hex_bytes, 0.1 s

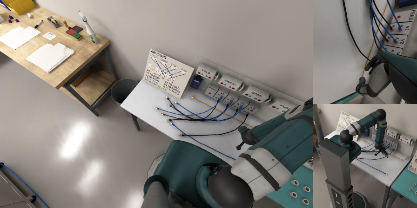R 606 888 198, 70 67 -23, -10 42 90, 13, tips 18 27 106, 17 67 108, 7 44 74. Base. Camera 1846, 0 90 44, 100 0 0

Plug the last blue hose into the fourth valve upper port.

85371D89083987594BDCD800800800800800800800800800800800800
